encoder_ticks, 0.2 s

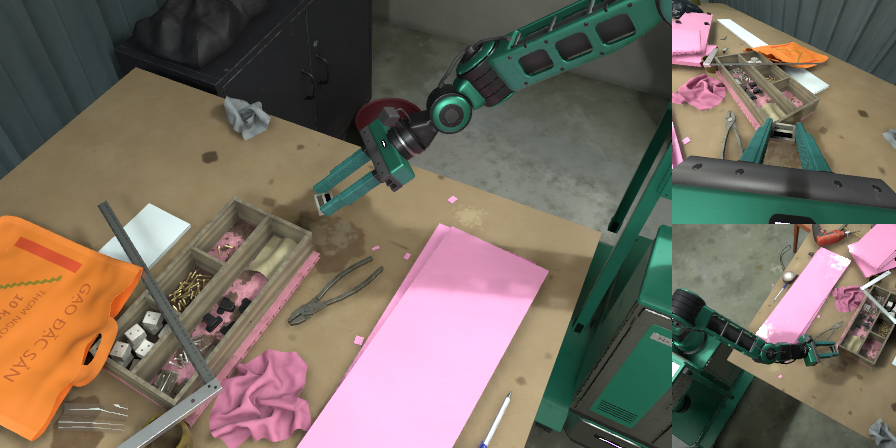R joints 87 30 4 108 -30 -5 152, 516 -773 925, 58 -59 -56, -72 -70 0, 43. Camera 1138 -364 1765, -53 -33 -78, -49 87 -4
3043,2389,2096,3274,1708,1987,3777,43

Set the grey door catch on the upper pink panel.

3021,2357,2108,3325,1698,1977,3753,33
